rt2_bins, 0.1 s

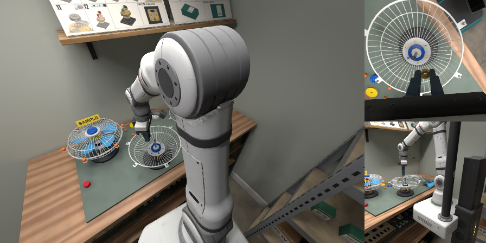R 458 51 216, 0 1 -100, -89 46 0, 17. Base. Camera -2 111 707, 66 -35 -67, -47 -88 0

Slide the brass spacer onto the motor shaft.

0 130 124 122 127 128 130 255 128 128 128
